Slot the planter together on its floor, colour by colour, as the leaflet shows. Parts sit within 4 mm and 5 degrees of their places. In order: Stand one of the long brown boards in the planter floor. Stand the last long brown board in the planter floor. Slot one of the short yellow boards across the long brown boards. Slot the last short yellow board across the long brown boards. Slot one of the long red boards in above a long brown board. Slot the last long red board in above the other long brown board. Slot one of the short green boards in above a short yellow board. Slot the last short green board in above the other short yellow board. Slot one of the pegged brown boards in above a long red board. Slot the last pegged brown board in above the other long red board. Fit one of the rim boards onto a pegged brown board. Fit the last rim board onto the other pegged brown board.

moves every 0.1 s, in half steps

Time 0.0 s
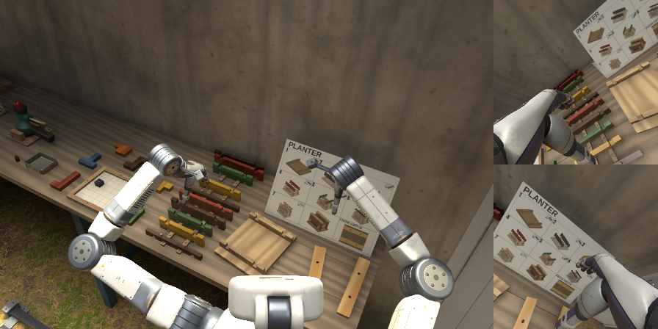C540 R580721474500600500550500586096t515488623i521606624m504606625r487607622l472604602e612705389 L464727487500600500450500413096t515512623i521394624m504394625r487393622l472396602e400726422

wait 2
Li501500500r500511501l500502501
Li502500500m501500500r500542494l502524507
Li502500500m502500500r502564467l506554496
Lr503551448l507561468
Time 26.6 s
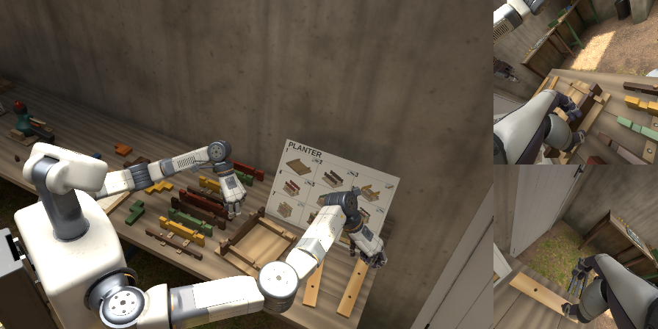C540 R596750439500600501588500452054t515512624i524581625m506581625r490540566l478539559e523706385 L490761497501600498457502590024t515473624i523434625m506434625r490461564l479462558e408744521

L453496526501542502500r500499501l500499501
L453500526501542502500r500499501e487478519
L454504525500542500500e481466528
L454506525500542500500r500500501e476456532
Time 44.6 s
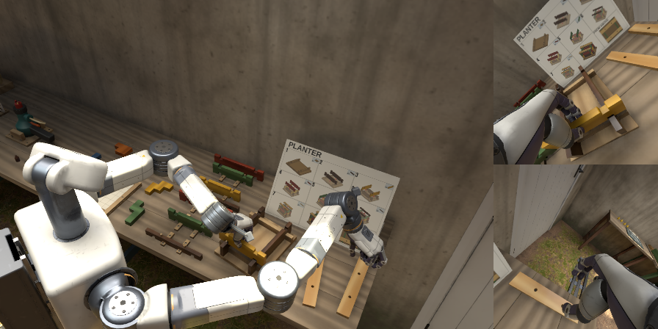C540 R596750439500600501588500452054t515512624i524581625m506581625r490540566l478539559e523706385 L503762463499600500441499419008t515466624i524443625m506442625r490458556l478458551e437712509

hold
hold
hold
L501500502
L501504502
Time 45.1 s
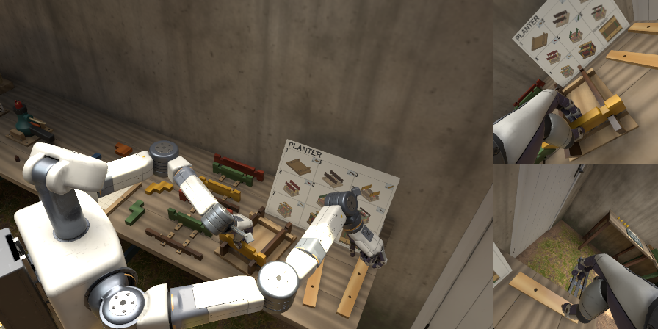C540 R596750439500600500588500452054t515512624i524581625m506581625r490540566l478539559e523706385 L503763463499600500441499419008t515466624i524443625m506442625r490458556l478458551e437713509

L501508502
L500510500
L500508500
hold
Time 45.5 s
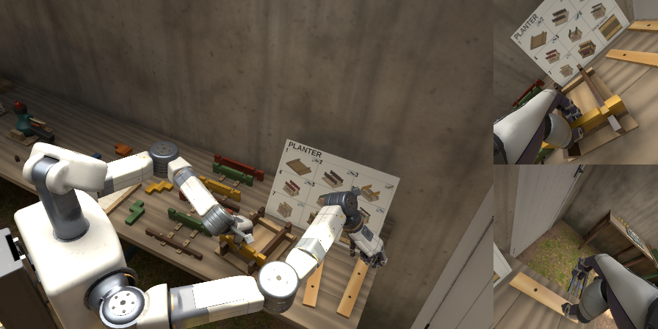C540 R596750439500600500588500452054t515512624i524581625m506581625r490540566l478539559e523706385 L503765464499600499441499419008t514466624i524443625m506442625r490458556l478458551e437714509

L500502500
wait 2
Lt504475490i497514494m500511495r500499500
L502504499
L500512500
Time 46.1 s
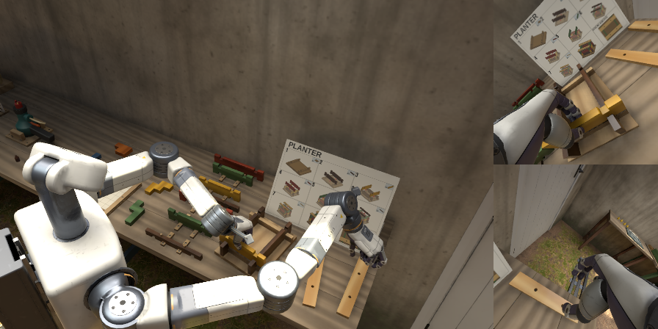C540 R596750439500600500588500452054t515512624i524581625m506581625r490540566l478539559e523706385 L503765463499600500441499419008t514466624i523443625m507443625r490457556l478458551e437714509

L500518500
L500520500
L500514500
hold
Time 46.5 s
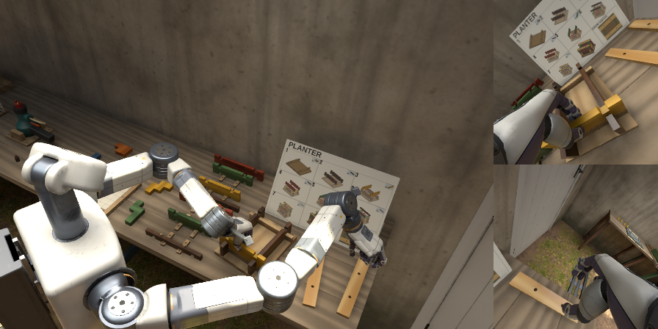C540 R596749439500600501588500452054t515512624i524581625m506581625r490540566l478539559e523706385 L503767464500600500441500419008t515466624i523443625m507442625r490457556l478458551e437715509

hold
L500508500t503481494i498511496m499508497
L499502498500500500500t501493498i499504499m500503499
L499502498t500501500i500499500m500499500
L499498498t500503500i500497500m500497500e503490498
L499484498t500505500i500495500m500495500
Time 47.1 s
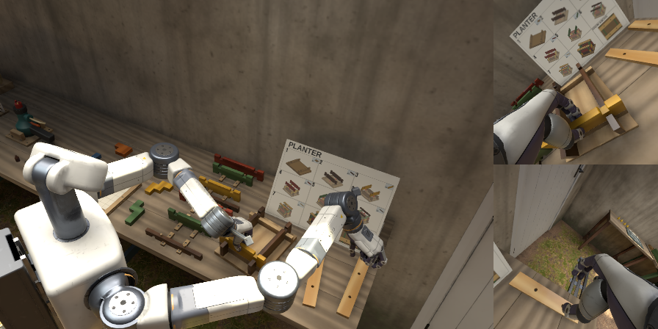C540 R596750440500600500588500452054t515512624i524581625m506581625r490540566l478539559e523707385 L502767463500600500441500419012t514468624i523441626m507440626r490457556l478458551e437715509

L498466501t500501500i500498500m500498500r500501502l500501501
L493450522t500504500i500494500m500494500r500500503l500501503
L486448549500498500500m499496500r500500504l500501503
L478466579500496500500r500500504
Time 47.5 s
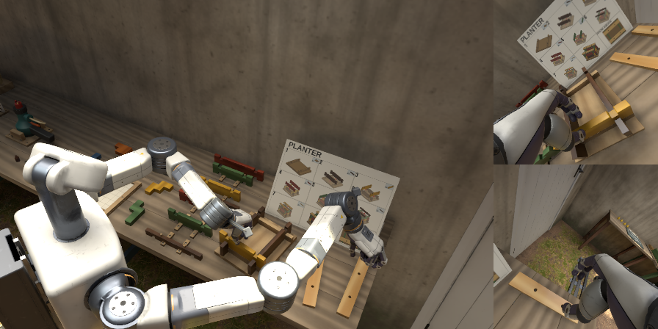C540 R596750439500600501588500452054t515512624i524581625m506581625r490540566l478539559e523706385 L501758467500600500441500419022t514472624i523435626m507435626r490457559l478459554e434710512

L472488601500496500500t501501500r500500503l501502503e434490562
L468504611500496500500i501500500r500503504l501502503e423494565
L468508614500494500500r500502504l501501503e423498557
L470510610500494500500e423502550
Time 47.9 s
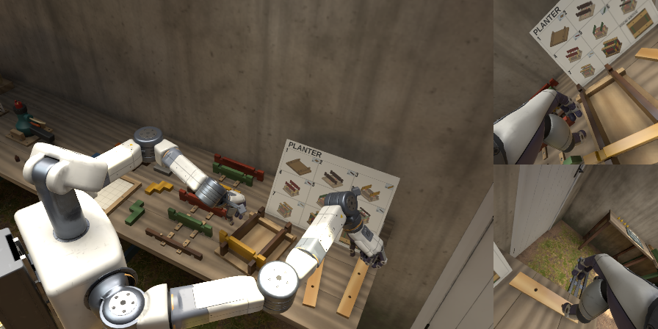C540 R596750440500600501588500452054t515512624i524581625m506581625r490540566l478539559e523706385 L496757485500600500443500418024t515473624i524434626m506434626r490459563l479461557e421709524

L468512611r500500502l500500502e424500545
Re501498502 L468516611500496500500
L467520609501494502500
L470518610502494499500
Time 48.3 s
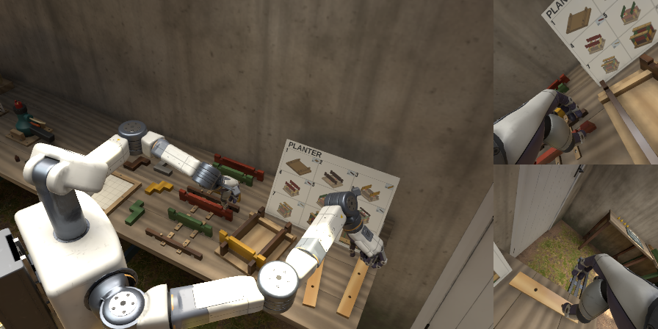C540 R596750439500600500588500452054t515512624i524581625m506581625r490540566l478539559e523706385 L491760507500600499446499416024t515473624i524434626m506434626r490460566l479461559e406709533

L467524609502494499500
L468526611
L470526610500494500500
L471528604e449502512
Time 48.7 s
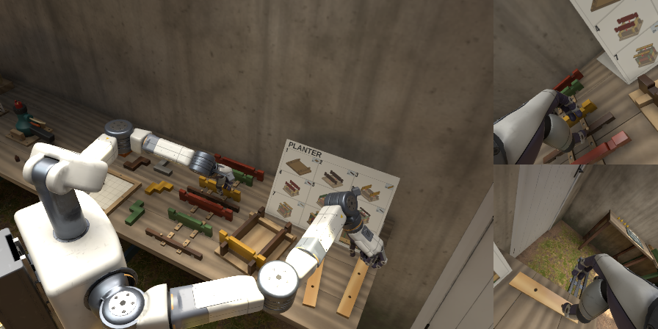C540 R596750439500600501588500452054t515512624i524581625m506581625r490540566l478539559e523706385 L484765531500600500449500414024t515473624i524434626m506434626r490460566l479461559e392711537

L474528595500496500500
L479522574502496499500
L484516550
L491508526
